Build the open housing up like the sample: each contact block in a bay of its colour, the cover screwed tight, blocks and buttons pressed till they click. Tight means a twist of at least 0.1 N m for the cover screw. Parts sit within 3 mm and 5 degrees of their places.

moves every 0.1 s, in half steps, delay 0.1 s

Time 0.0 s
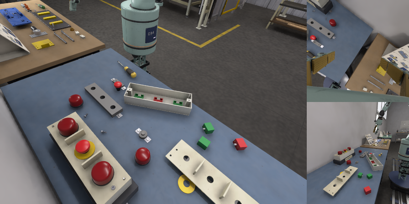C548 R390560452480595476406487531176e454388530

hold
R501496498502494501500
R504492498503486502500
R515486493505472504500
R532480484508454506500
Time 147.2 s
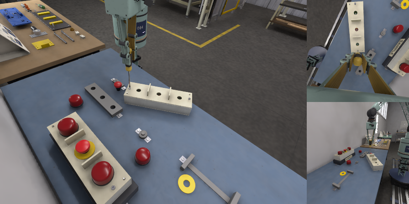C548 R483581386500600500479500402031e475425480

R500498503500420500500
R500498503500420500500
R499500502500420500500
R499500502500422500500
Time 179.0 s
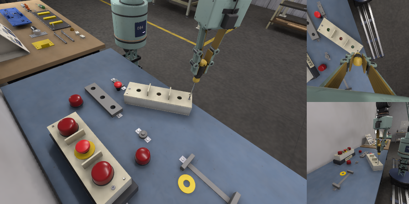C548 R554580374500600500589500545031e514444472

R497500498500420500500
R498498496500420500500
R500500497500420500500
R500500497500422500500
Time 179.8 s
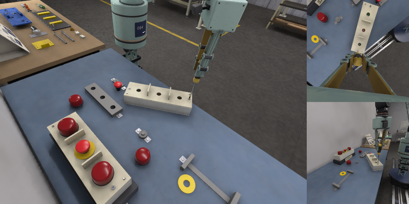C548 R553581373500600500488500599031e513445471

R502502497500422500500
R502504497500436500500
R501508498500466500500
R500510500
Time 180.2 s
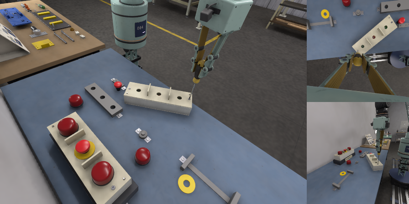C548 R554581372500600500441500581031e514446471

hold
hold
R499506502500536500500
R498506503500570500500
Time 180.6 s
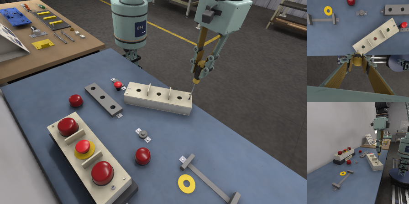C548 R554582372500600500442500582031e514445471

R498506503500580500500
R499506502500580500500
R499506502500582500500
R499506504500582500500
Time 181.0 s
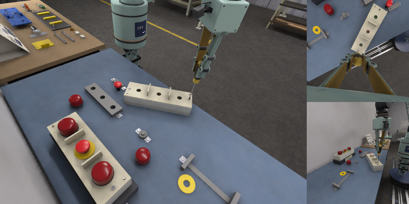C548 R553582373500600500491500600031e514445471

R500506503500582500500
R500506503500582500500
R500506503502582501500
R500506503500582500500
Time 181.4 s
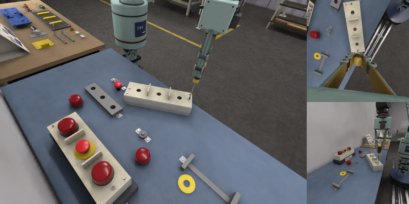C548 R553582374500600499550500587031e514444472

R500506503500582500500
R502506501502582501500
R502506501502582501500
R503506502500582500500
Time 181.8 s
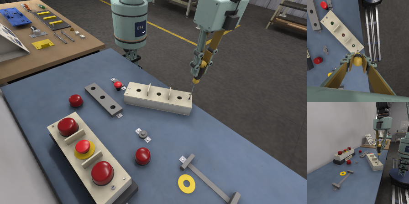C548 R554582374500600500594500535031e514444472

R500506503500580500500
R502506501503582500500
R503506500503582500500
R502506501502582501500
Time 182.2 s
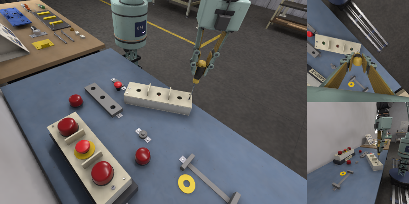C548 R554582374500600500597500475031e514444472

R503506502500582500500
R503506500500582500500
R501506498503580500500
R502506497503582500500
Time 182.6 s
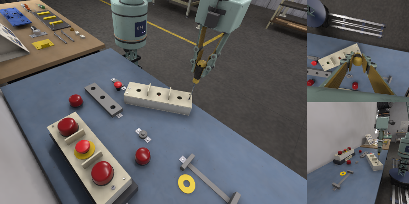C548 R555582374500600499565499424031e515444472

R501506498500582500500
R502506501500582500500
R501506498500582500500
R500506497501582498500
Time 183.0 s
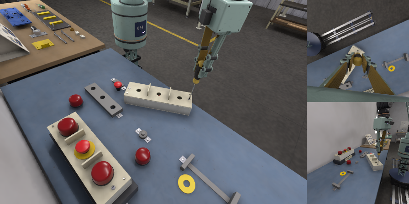C548 R555582373500600499509499400031e515445472

R500506497501582498500
R500506497500582500500
R501506498500582500500
R500506497500582500500
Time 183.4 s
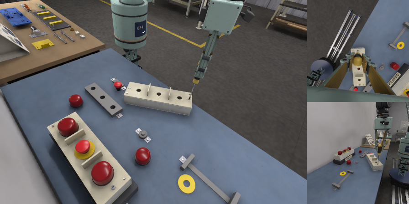C548 R555582373500600499450499413031e515446471

R498504499501570498500
R500498500501540498500
R502492501500504500500
R502492501500462500500
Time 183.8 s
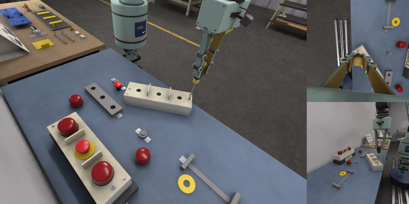C548 R555582372500600500421500439031e514446471

R500496503503432500500
R500500503503422500500
R500500503500422500500
R500498503500420500500
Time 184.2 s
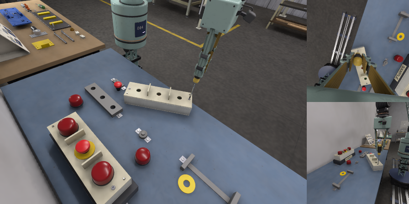C548 R555581373500600500460500408031e515445471

R500498503500420500500
R500500503500420500500
R499500504500422500500
R498500503500422500500
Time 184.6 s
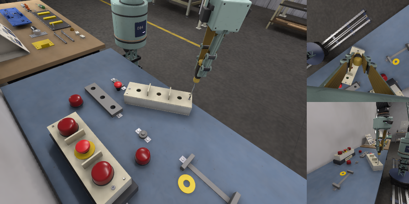C548 R555581374500600500520500402031e515444472

R498500503500420500500
R497500500502420501500
R497500500502420501500
R497500500500422500500
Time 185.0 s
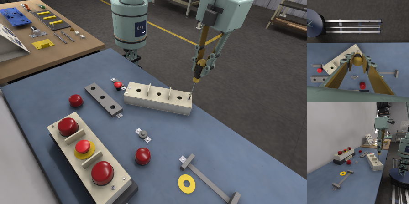C548 R555581374500600500567500426031e514444472

R496500502500422500500
R496498502500420500500
R497498500500420500500
R498498499500422500500
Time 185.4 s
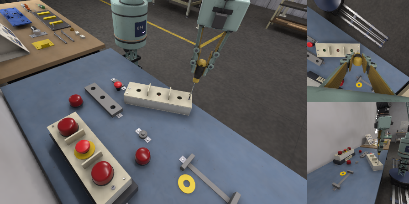C548 R554581374500600500598500478031e514444472

R498500499500420500500
R497500498500420500500
R497500498500420500500
R497498498500422500500
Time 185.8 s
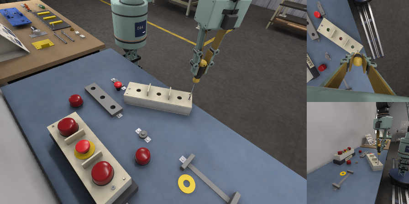C548 R554581374500600500589500545031e514444472

R498500499500420500500
R500500497500420500500
R500500497500422500500
R500500497500422500500
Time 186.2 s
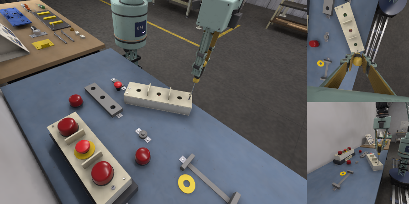C548 R553581374500600500547500588031e513444472

R500500497500420500500
R500500497500420500500
R500500497500420500500
R501500498500422500500
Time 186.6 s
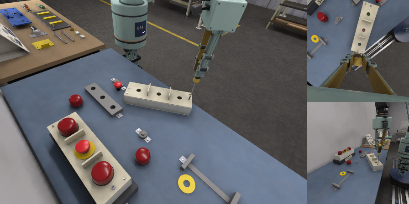C548 R553581373500600500488500599031e513445471

R502502497500422500500
R502506497500436500500
R501510498500466500500
R499508502
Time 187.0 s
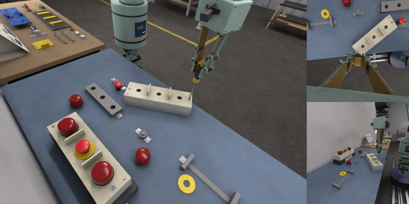C548 R554581372500600500443500582031e514446471

R499506502
hold
hold
R499506502500536500500
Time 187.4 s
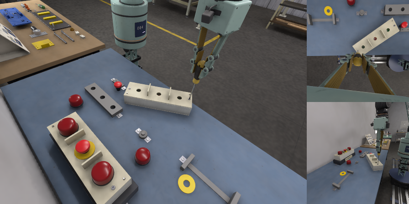C548 R553582372500600500440500580031e514445471

R498506503500570500500
R499506502500580500500
R499506502502582501500
R500506503502582501500
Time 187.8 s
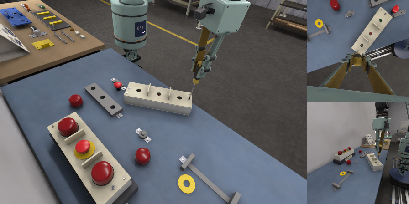C548 R553582373500600500483500599031e514445471

R499506504500582500500
R499508504500582500500
R499508504500582500500
R500506503502582501500
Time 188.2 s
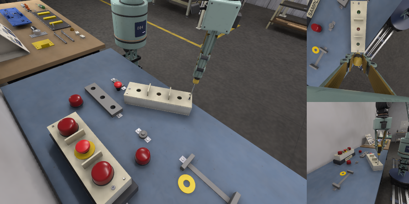C548 R553582374500600499543501590031e514444472

R500506503502582501500
R500506503503582500500
R500506503500582500500
R502506504500582500500
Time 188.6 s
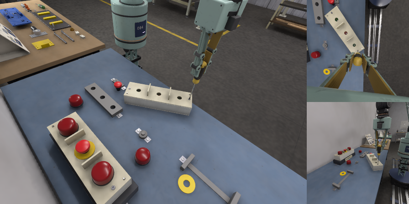C548 R554582374500600500583500555031e514444472

R503506502502582501500
R502506501503580500500
R502506501503582500500
R502506501500582500500
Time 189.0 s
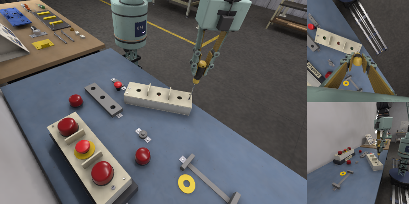C548 R554582374500600499600500498031e514444472

R504506501502582501500
R503506500503582500500
R503506500501582498500
R502506501501582498500
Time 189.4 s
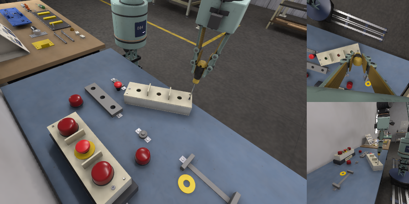C548 R555582374500600500576500435031e514444472

R503506500500582500500
R501506498503582500500
R501506498501580498500
R501506498501582498500
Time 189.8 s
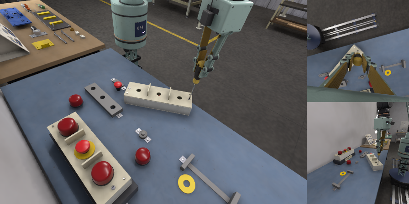C548 R555582374500600499532500405031e515445472

R501506498500582500500
R501506498502582501500
R501506498501582498500
R498506499501582498500
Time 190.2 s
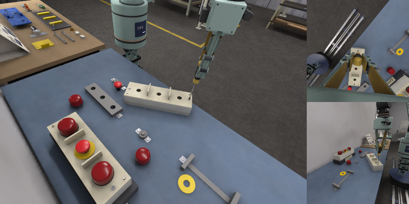C548 R555582373499600500464499407031e515446471

R498506499501582498500
R498504499501572498500
R500498500500542500500
R502492501500504500500
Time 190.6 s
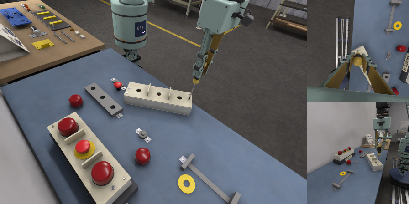C548 R555582372500600500421500439031e515445471

R502492501503462500500
R502496501503432500500
R502502501501420498500
R502498504500420500500
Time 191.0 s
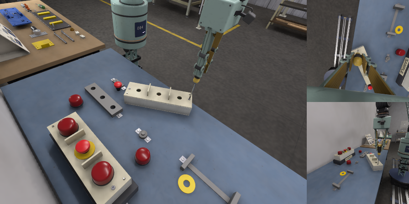C548 R555581373500600500440500420031e515446471

R499498504500422500500
R499500504500422500500
R499500502500420500500
R500498503500420500500
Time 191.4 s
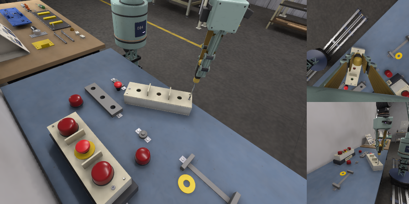C548 R555581374500600500497500400031e515445472

R498500503500422500500
R498500503500422500500
R498500503500420500500
R497500500502420501500
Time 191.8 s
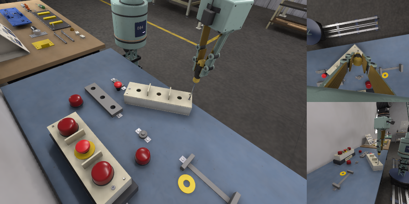C548 R555581374500600500561500421031e514444472

R497498500502422501500
R497500500500422500500
R496500502500420500500
R497500500500420500500
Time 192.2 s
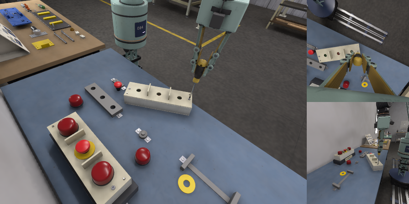C548 R555581374500600500593500463031e514444472

R497498498500420500500
R497498498500420500500
R497500498500420500500
R498500499500422500500
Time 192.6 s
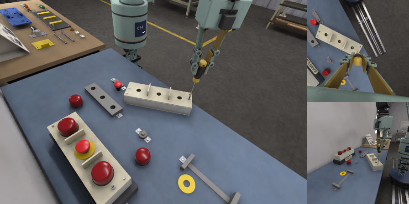C548 R554581374500600500595500531031e514444472

R498500499500422500500
R497498498500420500500
R498500496500420500500
R500500497500420500500
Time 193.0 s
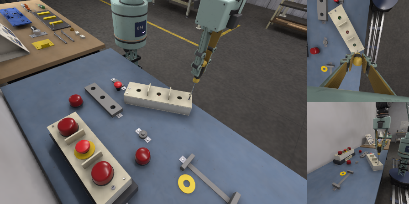C548 R553581374500600500560500580031e513444472

R500500497500420500500
R500500497500420500500
R500500497500422500500
R500500497500422500500
